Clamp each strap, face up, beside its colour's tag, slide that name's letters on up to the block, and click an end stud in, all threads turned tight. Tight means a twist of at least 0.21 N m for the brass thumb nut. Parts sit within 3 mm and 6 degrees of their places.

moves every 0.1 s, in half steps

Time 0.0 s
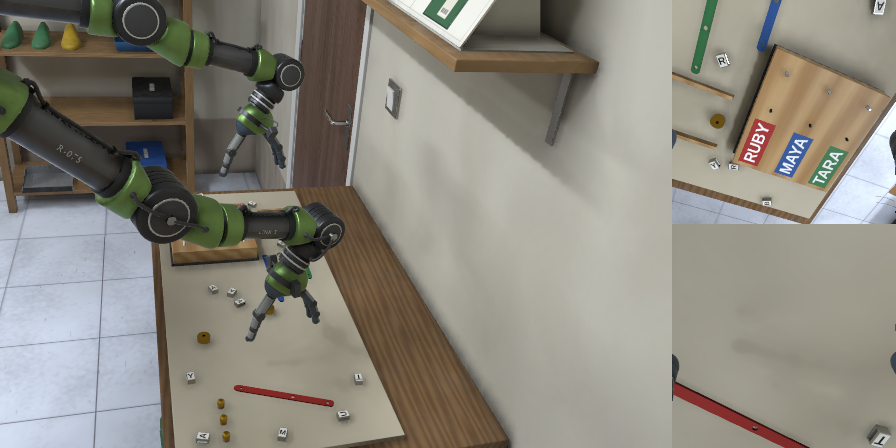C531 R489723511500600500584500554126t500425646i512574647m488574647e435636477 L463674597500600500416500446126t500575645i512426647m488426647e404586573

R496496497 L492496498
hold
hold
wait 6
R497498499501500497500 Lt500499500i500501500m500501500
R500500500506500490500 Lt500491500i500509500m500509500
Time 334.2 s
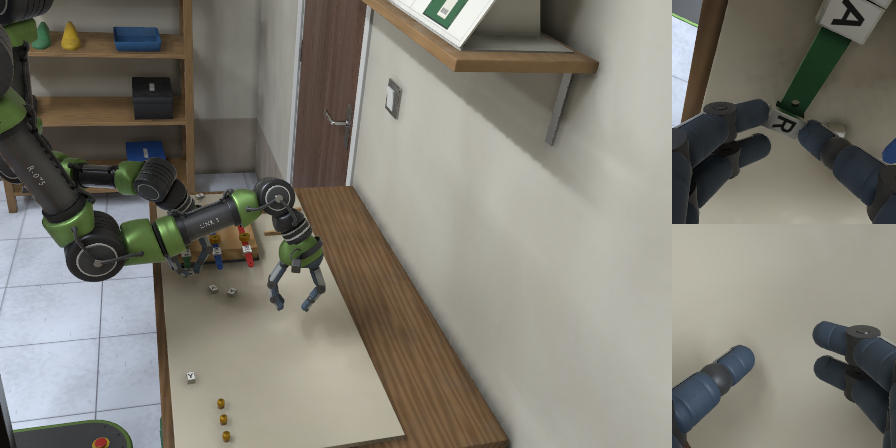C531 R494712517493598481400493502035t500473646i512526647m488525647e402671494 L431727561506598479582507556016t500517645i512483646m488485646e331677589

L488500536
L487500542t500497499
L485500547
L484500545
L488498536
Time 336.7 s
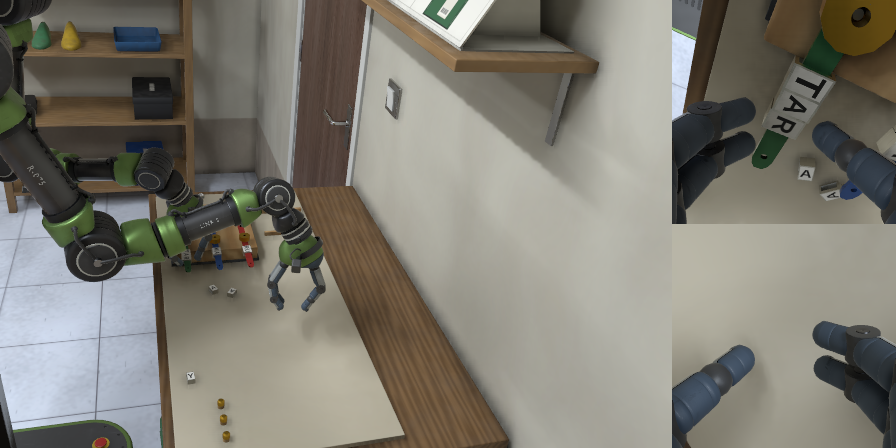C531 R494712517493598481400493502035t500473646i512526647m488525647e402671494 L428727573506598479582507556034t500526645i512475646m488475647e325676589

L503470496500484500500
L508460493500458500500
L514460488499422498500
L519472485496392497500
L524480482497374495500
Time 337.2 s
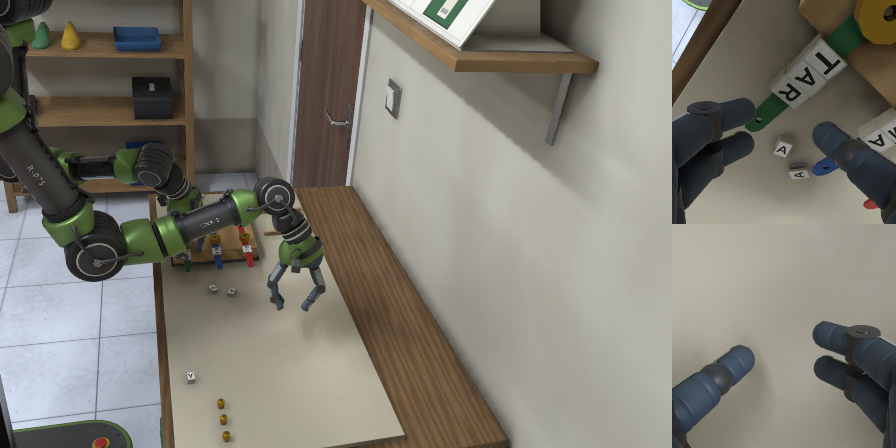C531 R494712517493598481400493502035t500473646i512526647m488525647e402671494 L430720571514597481556508583034t500526645i512475646m488475647e330677589

L526488481492372486500
L524492482486378471500
L523496483479386459500
L521498484473392451500
L521500484465394453500
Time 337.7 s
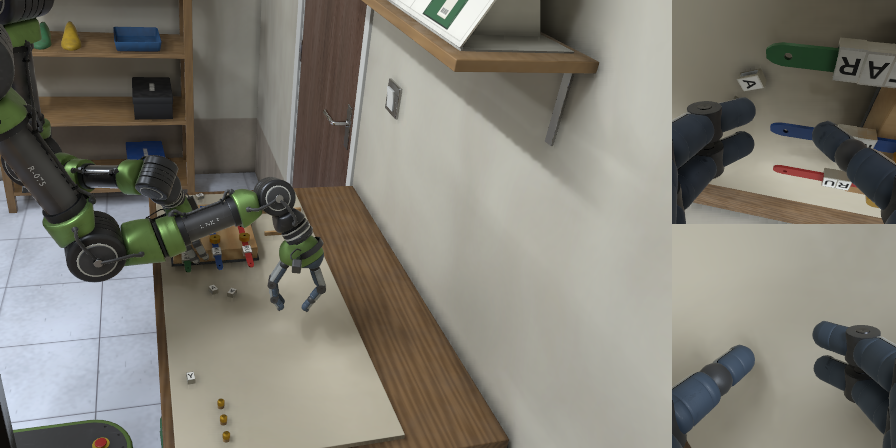C531 R494712517493598481400493502035t500473646i512526647m488525647e402671494 L437719568544589495474518595034t500526645i512475646m488475647e337678587

L523502483455392456500
L526502481448388465500
L529500482443384477500
L530500481440382490500
L533500482438382500500
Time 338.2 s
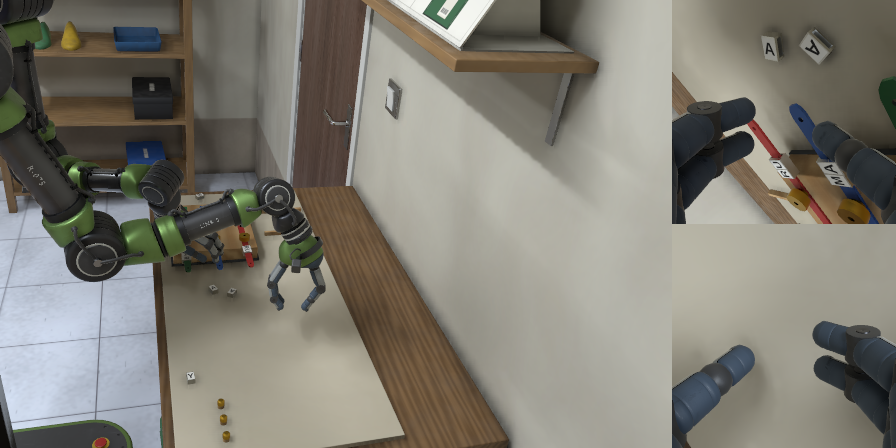C531 R494712517493598481400493502035t500473646i512526647m488525647e402671494 L443719564562578511425555536034t500526645i512475646m488475647e343678585

L533502482439382509500
L531504483437384514500
L531508483441384521500
L531510485446382530500
L531510485457384542500
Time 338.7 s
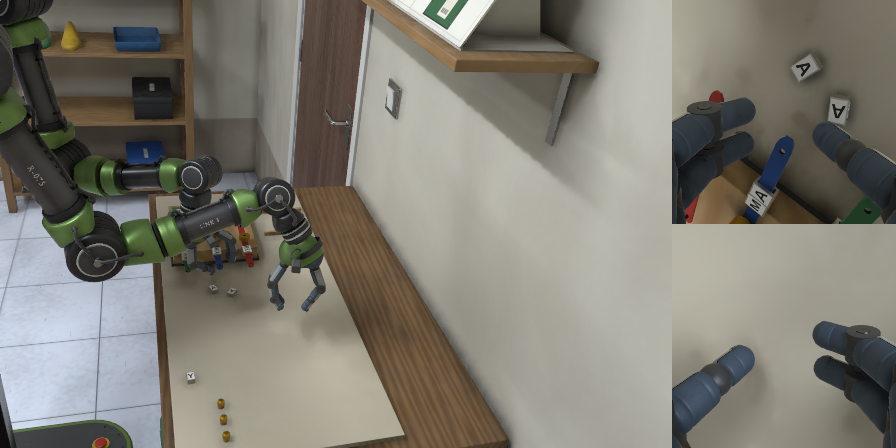C531 R494712517493598481400493502035t500473646i512526647m488525647e402671494 L450721560538590520429542444034t500526645i512475646m488474647e358676581

L532512487468388557500
L529514486481394565500
L528514489493398570500
L524512489499408560500
L517508490502422540500
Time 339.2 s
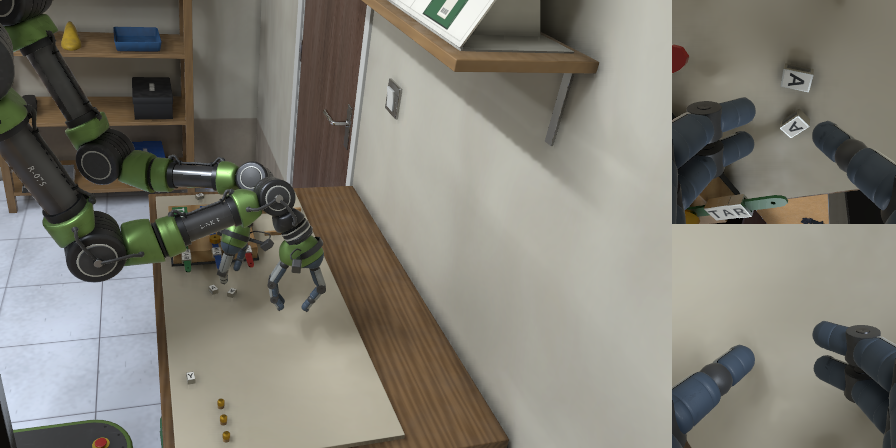C531 R494712517493598481400493502035t500473646i512526647m488525647e402671494 L455724558479597515482511402034t500526645i512475646m488474647e384667579

L509506495501444518500
L501502497501468506500
hold
hold
hold
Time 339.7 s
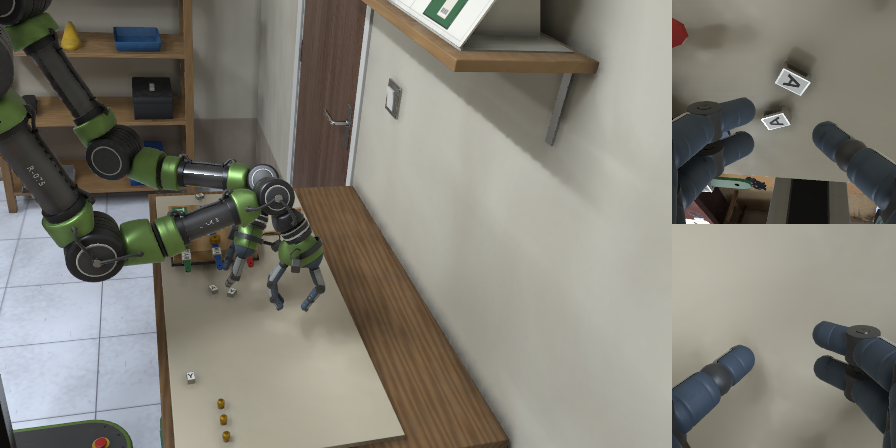C531 R493712517493598481400493502035t500473646i512526647m488525647e401671494 L456725557468594509507511401034t500526645i512475646m488474647e387665580

hold
L498516501499502498500
L498532501499506498500
L498546501
L498548501500506500500
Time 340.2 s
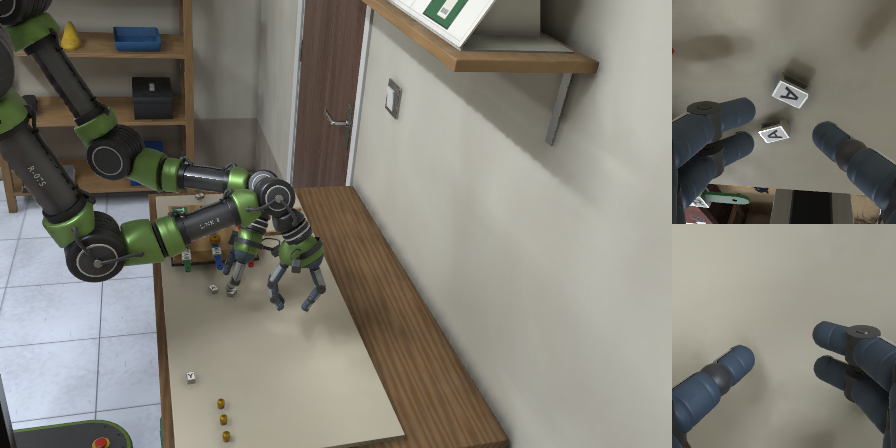C531 R494712517493598481400493502035t500473646i512526647m488525647e402671494 L456730557468594509504511401034t500526645i512475646m488474647e388664580

L498542501
L498532501
L498518501
hold
hold
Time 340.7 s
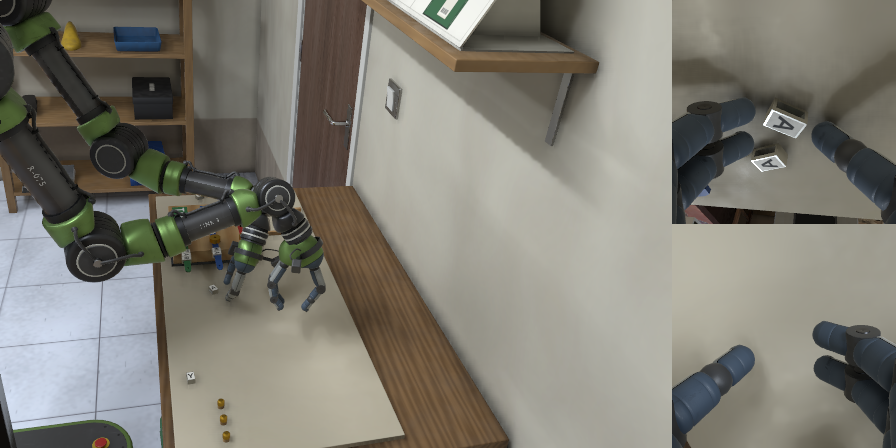C531 R494712517493598481400493502035t500473646i512526647m488525647e402671494 L457736557468594509503511401034t500526645i512475646m488474647e389663580

Lt500501501
hold
Lt500502501
Lt500496500i500508500m500509500
Li500510500m500511500
L497502502502500499500t500495500i500505500m500505500
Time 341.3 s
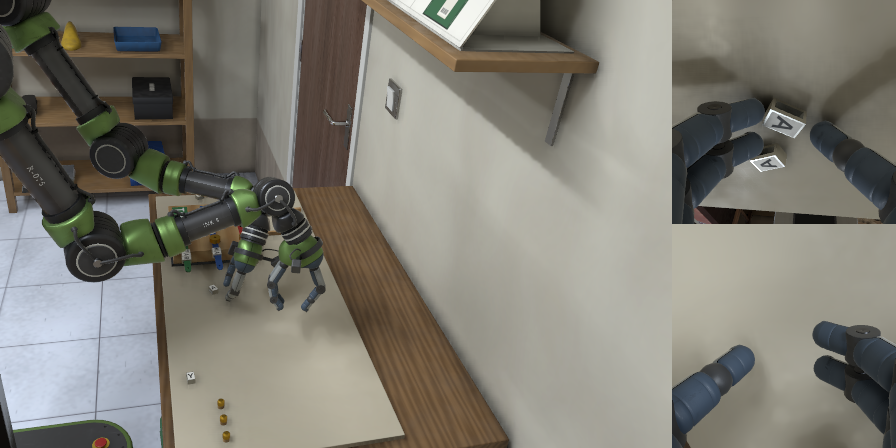C531 R494712517493598481400493502035t500473646i512526647m488525647e402671494 L457736557469594509503510401026t500524645i512481647m488482647e390663580

R498498501 Lt500495500i500505500m500505500
Lt500495500
Lt500495500
Lt500495500
Lt500498499m500502499
Lt500495498i500504498m500504498
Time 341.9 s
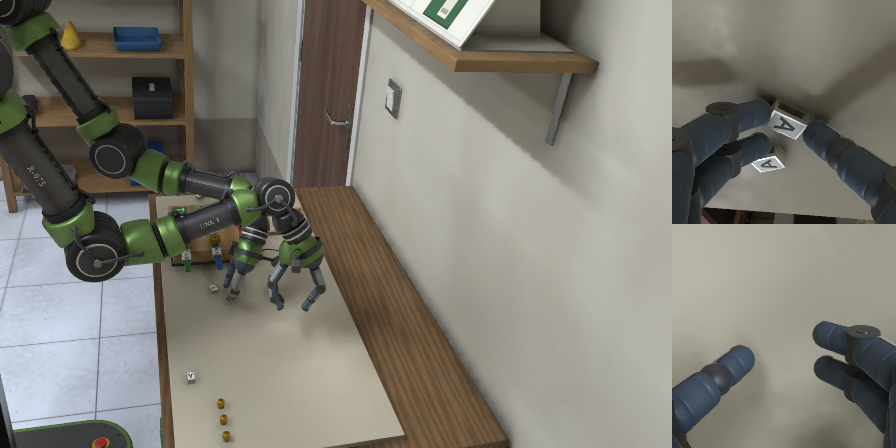C531 R494712517493598481400493502035t500473646i512526647m488525647e402671494 L457736557469595509503511401018t500520646i512484647m488485647e389664580

Lt500492497i500507498m500507498
L497492502500506500500m500506498
L496472500500516500500i500507498
L490460499500540496500t500495499
L485456497500572484500t500499500i500507498m500498501
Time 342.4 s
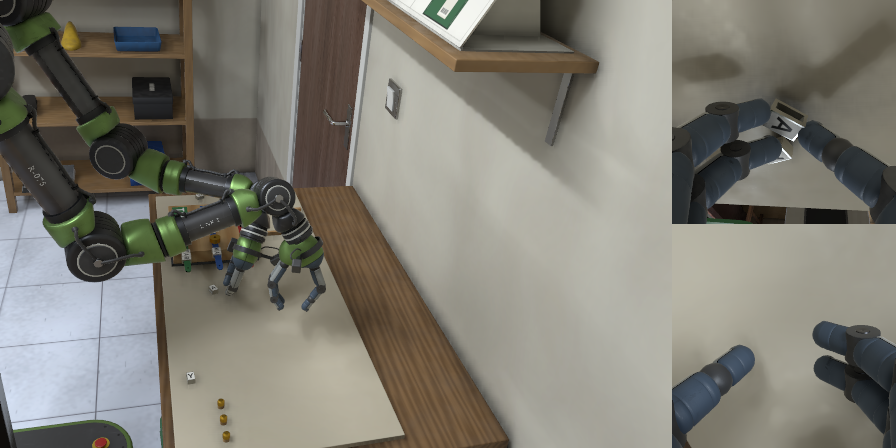C531 R494712517493598481400493502035t500473646i512526647m488525647e402671494 L456733557470595512494511401012t500517644i512484647m488492644e389664579

L477466497501592470500i500506498
L474474498502598451500t500499500
L472478499506598442500t500497499
L470480500514602439500t500498499
L470480500526610449500t500497499
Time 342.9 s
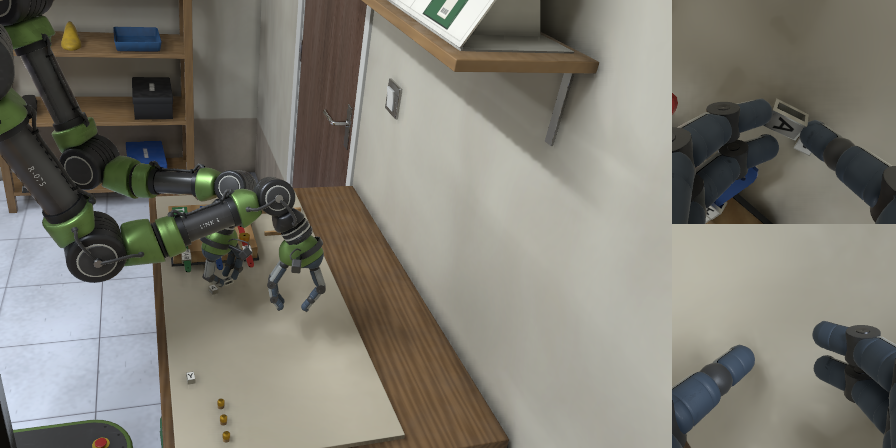C531 R494712517493598481400493502035t500473646i512526647m488525647e402671494 L453727557516596522437527427014t500519645i512484647m488490645e371672578

L472480499538614461500
L472482499547616474500
L470486500554616482500
L469490501557616487500t500498499
L467492502557618491500
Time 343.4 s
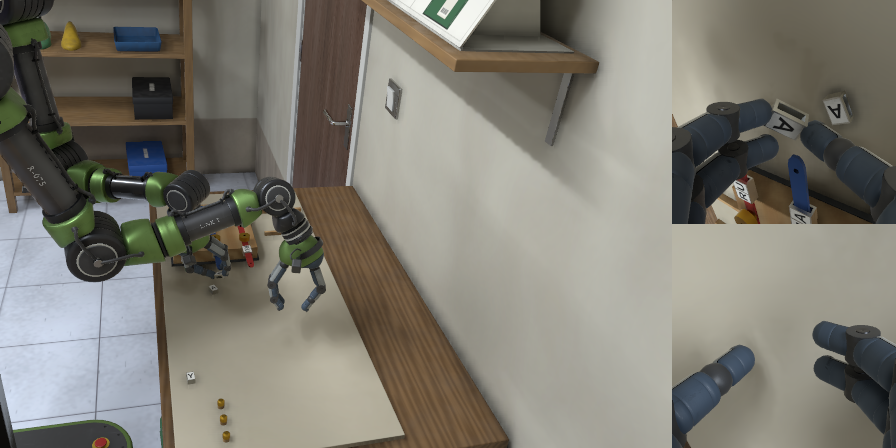C531 R494712517493598481400493502035t500473646i512526647m488525647e402671494 L448723557555581518417555509014t500519645i512484647m488490645e353677580

L467494502556616501500
L469494501553616514500
L471496502550612527500t500496499m500501500
L474498503545610536500t500495499i500506498
L476500502538608540500i500507498m500502500
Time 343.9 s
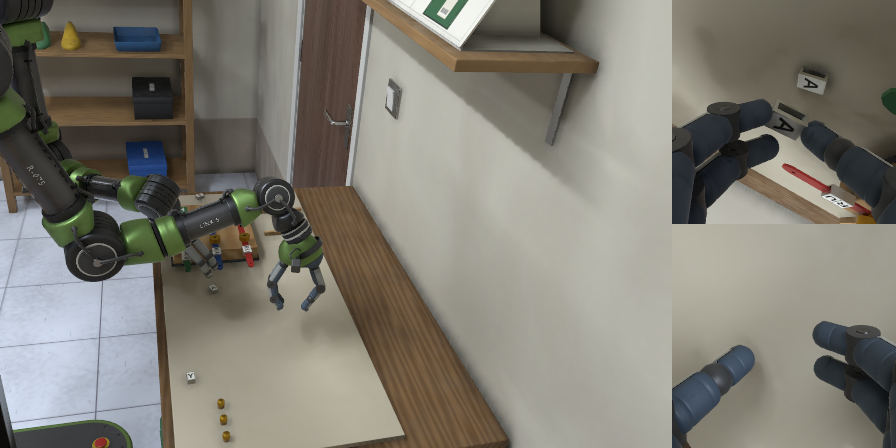C531 R494712517493598481400493502035t500473646i512526647m488525647e402671494 L442722557554584499455530584014t500519645i512485647m488490645e344678584

L476500502532610542500t500494498i500508497m500502499
L474502503524614535500t500494498i500509497m500502499
L473504506516622521500t500495498i500508497m500501499
L472508507508626510500t500498500i500506498m500498501
L471510505503628501500t500499500m500497501
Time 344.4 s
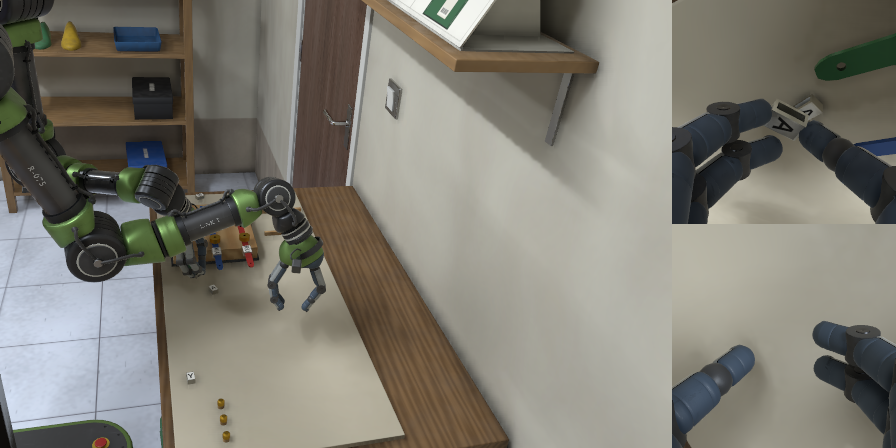C531 R494712517493598481400493502035t500473646i512526647m488525647e402671494 L437724557525595480532511594013t500518645i512484647m488492645e338678587

L475510505501614497500m500498501
L481508504501592497500t500496499i500507498
L489504501501562497500t500497499i500506498
Lt500498499i500505498m500499500
L496500500499514498500
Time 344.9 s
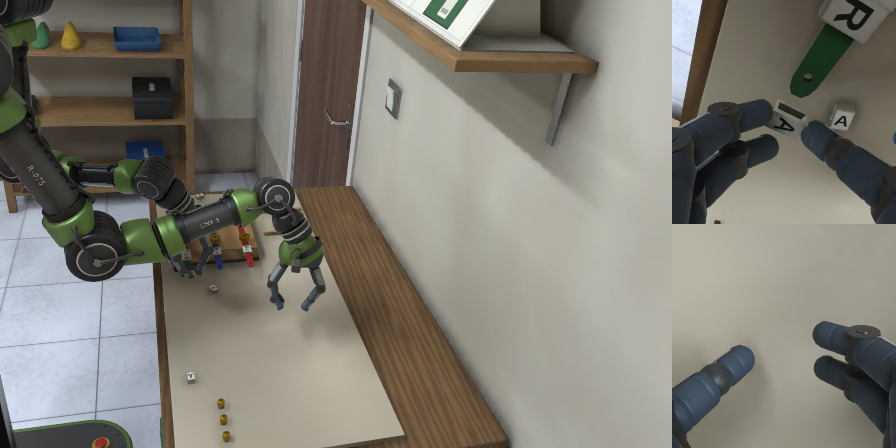C531 R494712517493598481400493502035t500473646i512526647m488525647e402671494 L433725557510595469581510557014t500519645i512485647m488490646e330677589

hold
hold
hold
hold
hold
L494502506501498502500
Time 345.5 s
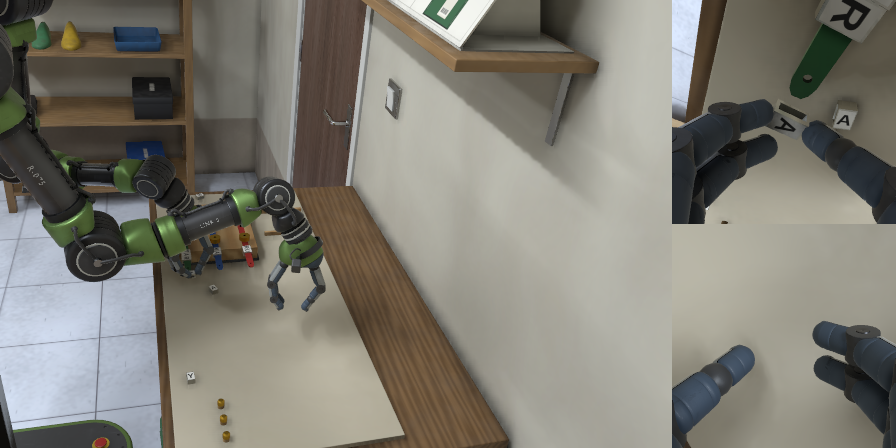C531 R494712517493598481400493502035t500473646i512526647m488525647e402671494 L433725558510594468582510556015t500520645i512485646m488489646e330677589

L489504513501496502500
L487506521
L488506523500496500500
L490504526
L490502528
